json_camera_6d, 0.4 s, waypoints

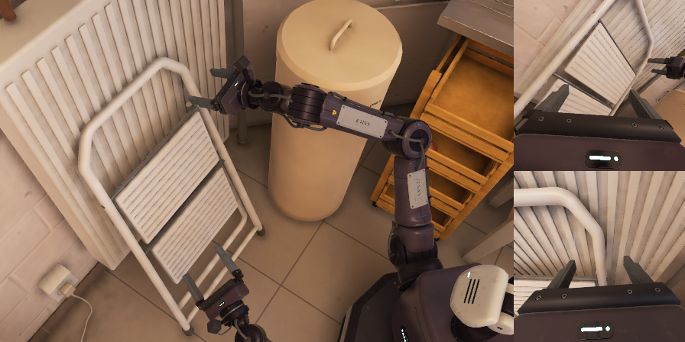R -126 -207 1210, -82 -22 53, 48 -76 43, 87. L -130 230 1210, -56 -77 30, 69 -64 -35, 110. Camera 1691, 3 -51 -86
{"right": {"position": [-0.126, -0.207, 1.210], "rotation": [-0.314, -0.609, -0.729, 0.482, -0.763, 0.430], "gripper": 0.087}, "left": {"position": [-0.130, 0.230, 1.210], "rotation": [-0.461, -0.015, -0.887, 0.688, -0.638, -0.346], "gripper": 0.110}}

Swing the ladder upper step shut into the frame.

{"right": {"position": [-0.085, -0.196, 1.183], "rotation": [-0.319, -0.609, -0.726, 0.482, -0.764, 0.429], "gripper": 0.110}, "left": {"position": [-0.131, 0.230, 1.210], "rotation": [-0.461, -0.015, -0.887, 0.687, -0.639, -0.346], "gripper": 0.110}}
